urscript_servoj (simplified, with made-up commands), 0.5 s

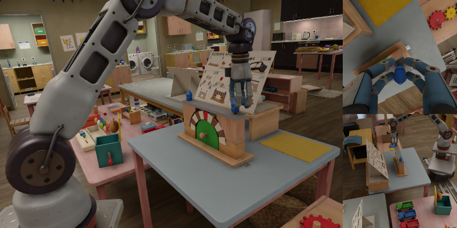R joints 56 35 75 0 69 123, 669 -532 231, 0 -1 -100, -100 -3 0, 19, tips 19 -18 147, 18 17 147, -18 20 147, -18 -20 147. Torso joints 332. Base. Camera -126 -319 472, 95 5 -31, 2 -100 -9
servoj([0.9702, 0.6124, 1.3171, -0.0084, 1.2073, 2.1435])
rq_move(216)
set_thumb([0.019, -0.018, 0.147])
set_index([0.018, 0.017, 0.147])
set_middle([-0.018, 0.020, 0.147])
set_ring([-0.018, -0.020, 0.147])
set_torso([0.332])
set_base([0.000, 0.000, 0.0000])

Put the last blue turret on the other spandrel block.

servoj([0.9699, 0.6203, 1.3313, -0.0085, 1.1850, 2.1439])
rq_move(215)
set_index([0.018, 0.018, 0.147])
set_middle([-0.018, 0.001, 0.140])
set_ring([-0.018, -0.001, 0.140])
set_base([0.000, 0.000, 0.0001])
